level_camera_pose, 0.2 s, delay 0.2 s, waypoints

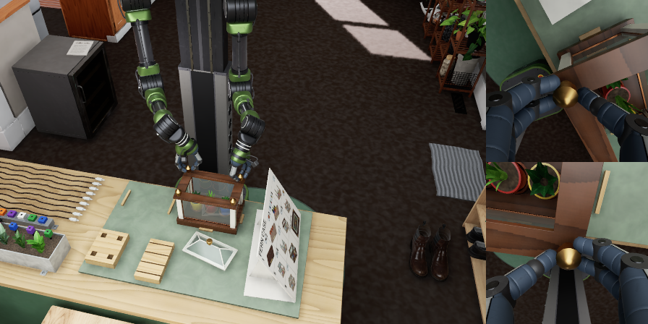R -214 1270 1293, -1 100 0, -100 -1 -3, 16, tips 0 -18 144, 12 15 146, -12 16 146. L 4 1271 1246, 1 100 1, -68 1 -74, 17, tips 0 18 144, 12 -16 146, -12 -17 146. Base. Camera 2301, 1 69 72, 100 -1 0
R447818573499600500400499497016t500500500i500500500m500500500 L501818561501600501432501426017t500500500i500500500m500500500 B500500500

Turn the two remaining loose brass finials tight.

R447817573500600500415500553014t500499500i500501500m500501500 L501818561500600500403500477015t500501500i500499500m500499500
